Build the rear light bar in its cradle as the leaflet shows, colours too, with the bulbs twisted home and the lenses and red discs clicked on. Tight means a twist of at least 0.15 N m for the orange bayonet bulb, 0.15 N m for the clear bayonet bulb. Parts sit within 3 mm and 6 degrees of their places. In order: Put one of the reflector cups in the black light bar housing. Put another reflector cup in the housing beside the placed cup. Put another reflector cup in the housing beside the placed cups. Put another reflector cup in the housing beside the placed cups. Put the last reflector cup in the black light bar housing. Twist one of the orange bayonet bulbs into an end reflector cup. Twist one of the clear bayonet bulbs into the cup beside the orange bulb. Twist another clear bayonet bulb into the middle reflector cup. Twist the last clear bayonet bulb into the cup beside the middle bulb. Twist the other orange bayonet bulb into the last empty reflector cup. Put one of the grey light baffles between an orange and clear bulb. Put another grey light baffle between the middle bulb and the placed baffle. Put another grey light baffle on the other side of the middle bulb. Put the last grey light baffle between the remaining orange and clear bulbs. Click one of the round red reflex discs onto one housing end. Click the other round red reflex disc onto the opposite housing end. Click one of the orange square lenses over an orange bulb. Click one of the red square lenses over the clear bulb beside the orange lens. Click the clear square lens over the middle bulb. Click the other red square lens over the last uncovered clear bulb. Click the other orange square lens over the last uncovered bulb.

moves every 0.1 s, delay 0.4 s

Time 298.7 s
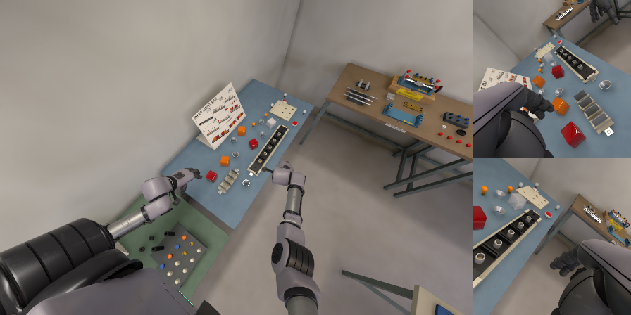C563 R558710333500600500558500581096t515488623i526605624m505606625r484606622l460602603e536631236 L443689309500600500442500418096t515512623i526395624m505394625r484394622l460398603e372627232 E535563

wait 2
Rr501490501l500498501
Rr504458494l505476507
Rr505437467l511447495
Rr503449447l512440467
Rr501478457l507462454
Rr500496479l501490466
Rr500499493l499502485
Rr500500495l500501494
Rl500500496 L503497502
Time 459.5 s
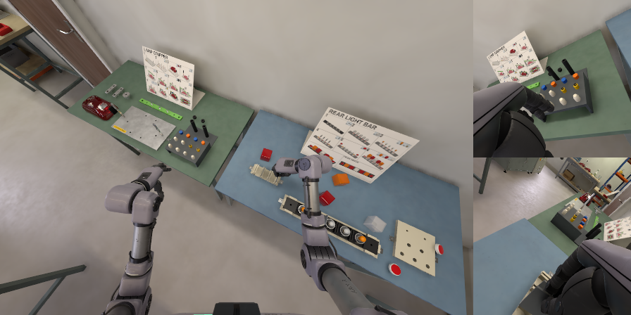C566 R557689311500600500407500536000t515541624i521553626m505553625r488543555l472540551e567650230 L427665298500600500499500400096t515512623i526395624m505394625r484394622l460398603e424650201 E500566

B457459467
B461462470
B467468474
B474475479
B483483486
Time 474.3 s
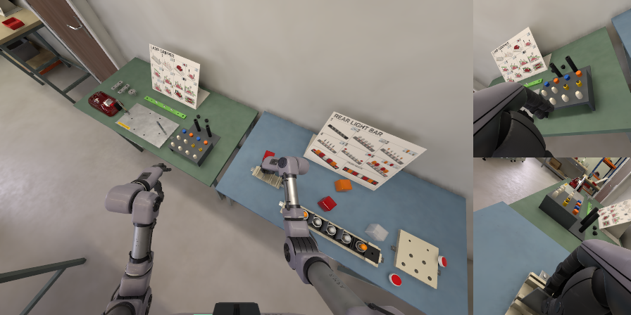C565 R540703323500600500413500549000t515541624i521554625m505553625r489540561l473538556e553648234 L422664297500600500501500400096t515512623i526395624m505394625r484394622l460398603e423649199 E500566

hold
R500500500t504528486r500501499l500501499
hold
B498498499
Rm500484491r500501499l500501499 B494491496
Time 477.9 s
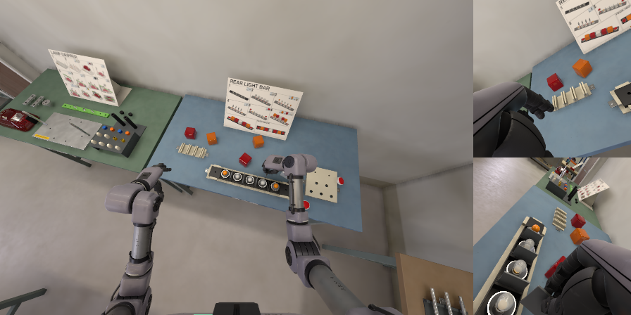C565 R542693316497600499410498543000t515542624i521554625m505552625r488543555l472540551e556651230 L424666297500600500500500400096t515512623i526395624m505394625r484394622l460398603e424652199 E500566

R500523488498495502500
R501520495
R500511500
R500504501
hold
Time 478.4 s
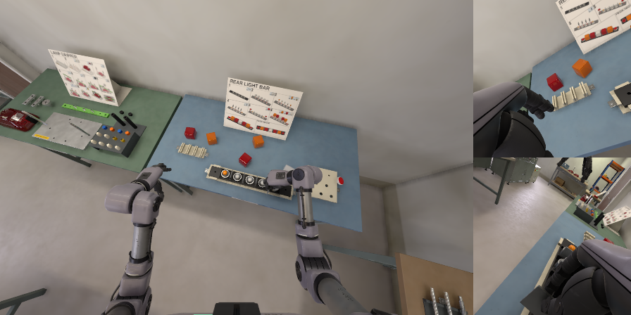C565 R543698298490599493403492521000t515542624i521554625m505552625r488543555l472540551e563653220 L424666297500600500500500400096t515512623i526395624m505394625r484394622l460398603e424652199 E500566

hold
hold
hold
hold
R499500500
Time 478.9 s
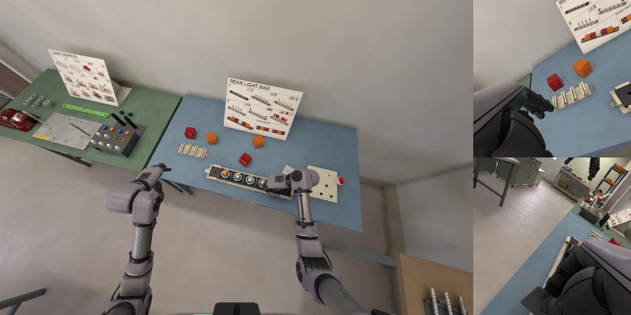C565 R543703296490599492402492519000t515542624i521554625m505552625r488543555l472540551e563653220 L424666297500600500500500400096t515512623i526395624m505394625r484394622l460398603e424652199 E500566

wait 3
R499502501498498499500
R498504503497497497500
R499504505
R502502506500499499500
R504502507
R504502509
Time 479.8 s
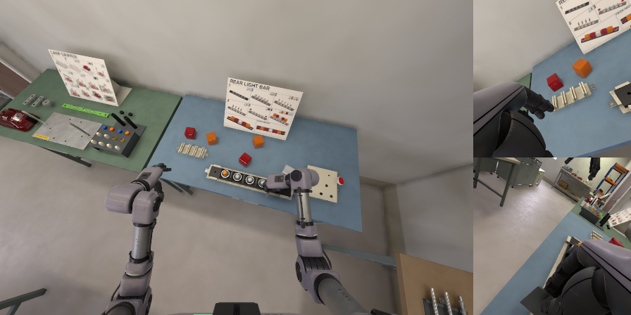C565 R543704296491599491402492518000t515542624i521554625m505552625r488543555l472540551e562653221 L424666297500600500500500400096t515512623i526395624m505394625r484394622l460398603e424652199 E500566

R504502510
R506503510
R505500510
R504500510
R504500509
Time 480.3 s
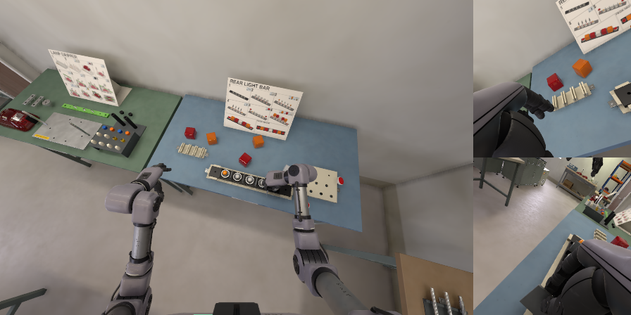C565 R543704300493599489401494516000t516542624i521554625m505552625r488543555l472540551e561652225 L424666297500600500500500400096t515512623i526395624m505394625r484394622l460398603e424652199 E500566

R504500509
R504500508t502528486i499485493m500483489
R503500507
R502500505502500499500
R500501501504500499500
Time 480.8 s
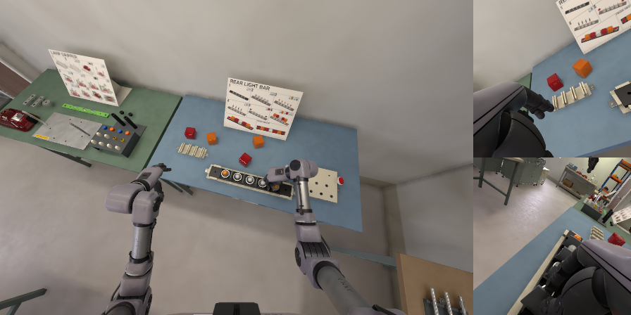C565 R546705305493599489401495516000t515542624i521554625m505552625r488543555l472540551e563651231 L424666297500600500500500400096t515512623i526395624m505394625r484394622l460398603e424652199 E500566

R498503497507500498500
R497504495508500498500
R498502496505500498500
hold
hold
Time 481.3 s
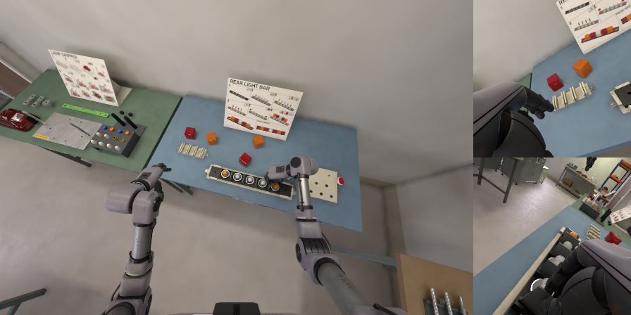C565 R547705308493599492401495516000t515542624i521554625m505552625r488543555l472540551e563650233 L424666297500600500500500400096t515512623i526395624m505394625r484394622l460398603e424652199 E500566

hold
R500504500
R500507500
R499509499
R499508499
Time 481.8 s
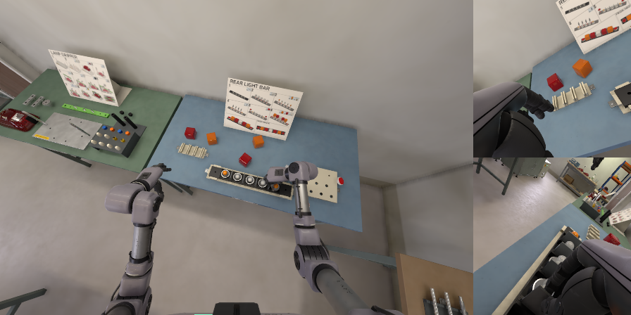C565 R546706307496600499401496516000t515542624i521554625m505552625r488543555l472540551e562652228 L424666297500600500500500400096t515512623i526395624m505394625r484394622l460398603e424652199 E500566

R500505499
hold
hold
R500501500
Rt502521491i499489496m500487492
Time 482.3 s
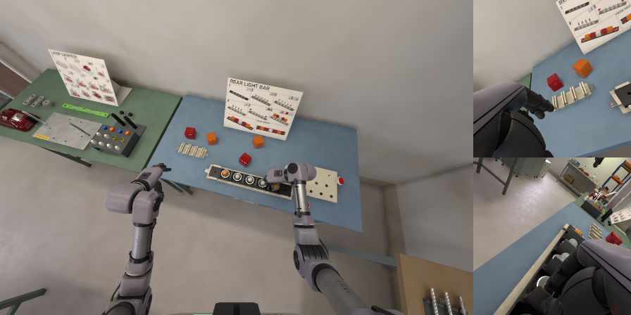C565 R546709307496600499401496516000t515542624i521554625m505552625r488543555l472540551e561652228 L424666297500600500500500400096t515512623i526395624m505394625r484394622l460398603e424652199 E500566

Rt501507498i500496499m500495498
Rt500499500i500501500m500501500
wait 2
Rt500500499i500501500m500501500
Rt500498500i500503500m500503500
Rt500493500i501508500m500509500r500499503l500499502
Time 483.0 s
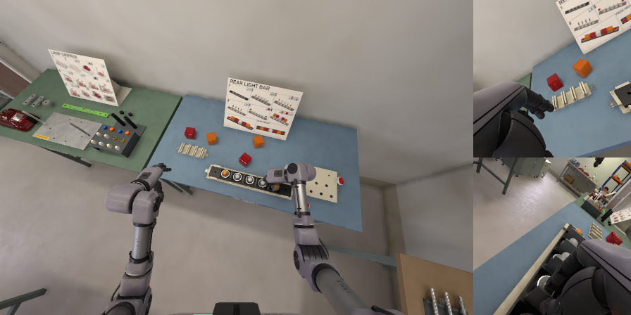C565 R546709307496600499401496516000t515540624i521555625m505553625r488543555l472540551e561652228 L424666297500600500500500400096t515512623i526395624m505394625r484394622l460398603e424652199 E500566

Rt500488500i501510500m500513500r500499505l500499504
Rt500487500i501511500m500518500r500499505l500499504
Rt500487500i501511500m500520500r500499506l500499505
R500502499500500500500t499482501i501511500m500523500r500499505l500499504
Rt499476501i501515501m500526501r500499504l500499504
Rt499470501i502519500m500528501r500499503
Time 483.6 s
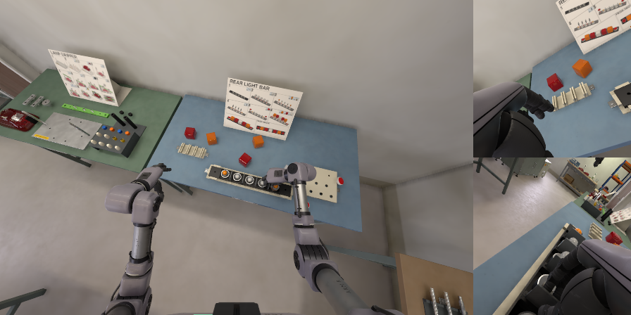C565 R546709307496600499401496516015t515533623i522565625m505561624r488542559l473539554e561652228 L424666297500600500500500400096t515512623i526395624m505394625r484394622l460398603e424652199 E500566

Rt499465501i502521500m500529502
Rt498461501i502522500m500529503
Rt498461500i502522500m500522503
Rt498462498i502524500m500500502
Rt498461498i503527500m500485502
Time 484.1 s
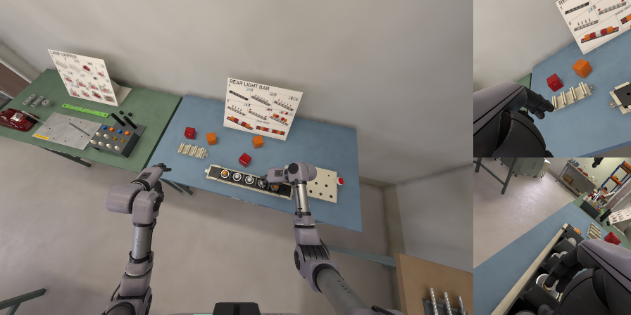C565 R546708307495600500401495516029t517530621i523573624m505577621r489540566l473538559e562652228 L424666297500600500500500400096t515512623i526395624m505394625r484394622l460398603e424652199 E500566

Rt498462497i503529499m500483501
Rt498464497i503530499m500488500
Rt497470497i500496501
Rt496475497i498484502m500498500
Rt496476497i498483501
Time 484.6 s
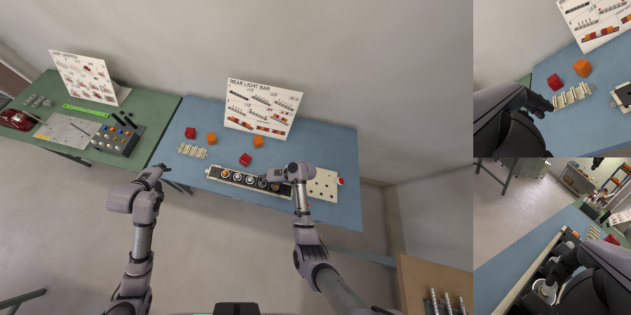C565 R545707308495600500401495515056t517518624i524586625m505591625r489540566l473538560e561652228 L424666297500600500500500400096t515512623i526395624m505394625r484394622l460398603e424652199 E500566

Rt496479497i499490500
Rt496481498
Rt496484499
Rm500498500
Rt496485500m500497500
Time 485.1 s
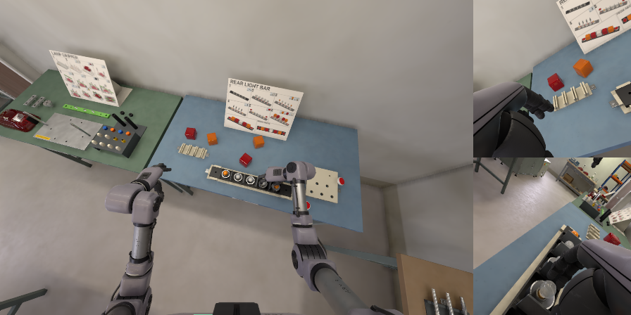C565 R544707308496600500401496516053t518515623i524584625m505583625r489540566l473538560e560652228 L424666297500600500500500400096t515512623i526395624m505394625r484394622l460398603e424652199 E500566

Rm500496500
Rt495484500m500495500
hold
Rm500494500
Ri500499501
Rt494485501m500493500
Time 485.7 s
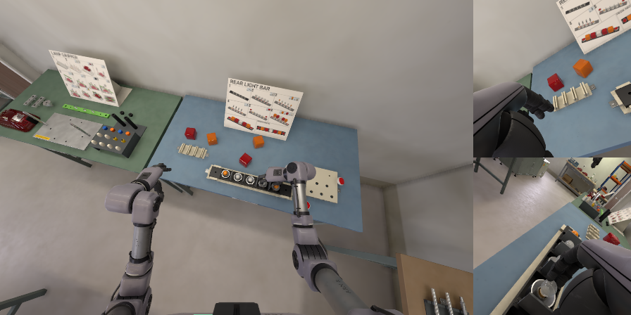C565 R545707308495600500401495516052t517517621i524583625m505585625r489540566l473538560e561652228 L424666297500600500500500400096t515512623i526395624m505394625r484394622l460398603e424652199 E500566

hold
Rm500493500
Rt494485500m500492499
hold
Ri500500499m500492499
Rm500492499
Rm500491499
hold
hold
Rm500490499
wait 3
Rm500489498
hold
R507507495
R508499495
R509488494m500489498
R514471492499502499500t499488500m500489498
R517459491500506500500t503502502m500503501
R528464485500511500500t504508503m500508502
